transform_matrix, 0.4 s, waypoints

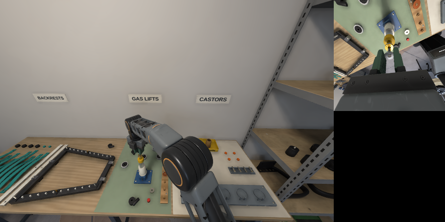R 467 335 262, 0 0 -100, -39 -92 0, 21. Base. Camera 31 169 766, 87 2 -49, 2 -100 0
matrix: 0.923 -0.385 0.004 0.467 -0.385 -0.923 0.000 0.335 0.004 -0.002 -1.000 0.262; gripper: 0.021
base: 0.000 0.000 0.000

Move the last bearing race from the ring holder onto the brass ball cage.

matrix: 0.923 -0.385 0.004 0.467 -0.385 -0.923 0.000 0.335 0.004 -0.001 -1.000 0.260; gripper: 0.000
